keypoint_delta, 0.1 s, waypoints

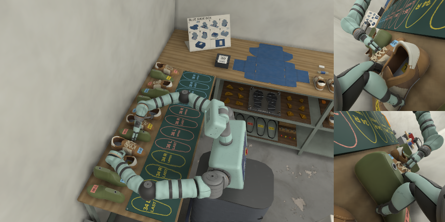R -191 1338 1075, -18 98 5, -26 0 -96, 57, tips 13 6 105, 17 75 106, 4 77 105. L -267 1334 872, -18 98 5, -25 1 -97, 67, tips 13 0 105, 18 -79 106, 3 -81 105. Base. Camera 1348, 1 72 70, 100 -1 0

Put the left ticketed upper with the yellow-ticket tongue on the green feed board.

R506439502494501486501500514t503539490i500474497m500482498 L503452498502499516495500483t500493501i500506500m500505500 B500500500
